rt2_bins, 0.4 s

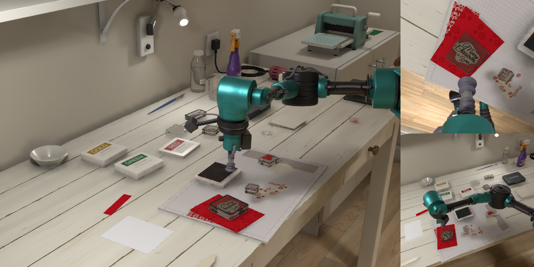R 581 -103 876, 0 0 -100, 0 -100 0, 40. Camera 882 1043 1477, -18 -90 -40, -98 19 2

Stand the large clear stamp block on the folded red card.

1 128 128 128 128 128 128 0
